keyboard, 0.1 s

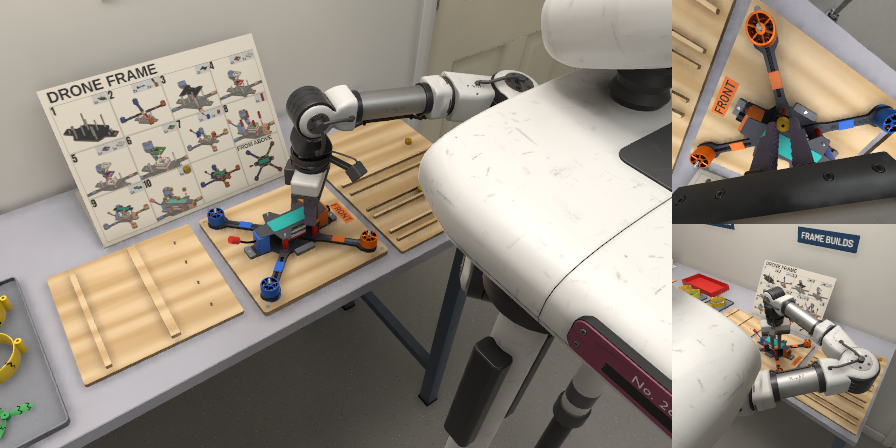R -28 725 762, 0 100 0, -19 0 -98, 15. Base. Camera 800, 2 70 71, 100 -2 0

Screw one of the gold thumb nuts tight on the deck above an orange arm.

> w1 e7 x6
